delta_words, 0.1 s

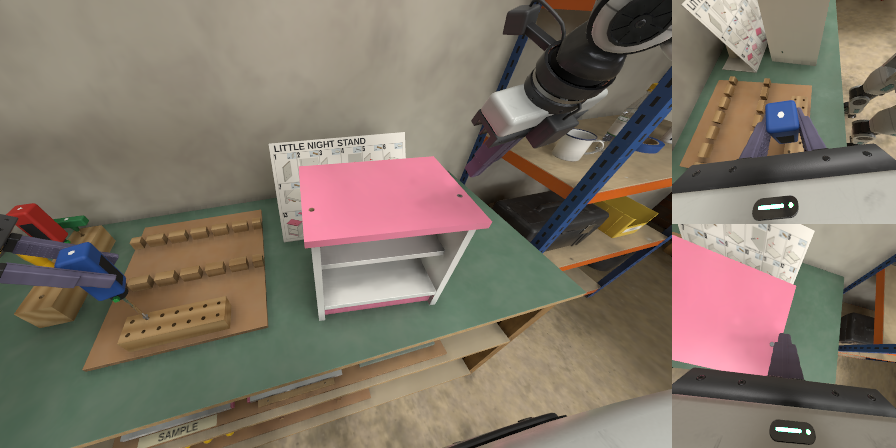R 250 228 388, 1 88 48, 95 -17 28, 0. L -406 356 260, 60 72 33, 49 0 -87, 42. Base. Head -15 43. Camera 585, 0 69 73, 100 0 0

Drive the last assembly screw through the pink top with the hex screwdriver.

R right 0 L down 1 tipaway 0 close 10 B500500500
